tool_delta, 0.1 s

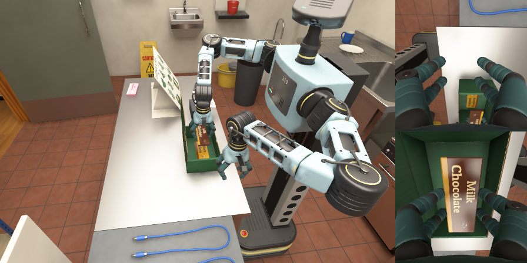R 36 713 793, 0 100 1, 99 -1 13, 47, tips 19 -31 131, 19 32 131, -19 32 131, -19 -31 131. L 137 640 510, 0 100 0, -99 0 -13, 46, tips 18 32 131, 19 -31 131, -19 -32 131, -19 31 131. Base. Camera 834, 2 66 75, 100 -2 0

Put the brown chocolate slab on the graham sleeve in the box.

R483499502501498500485t500509498i500486497m500486497r500514497 L500500500500500500501t500499499i500500500m500500500r500500500 B500500500
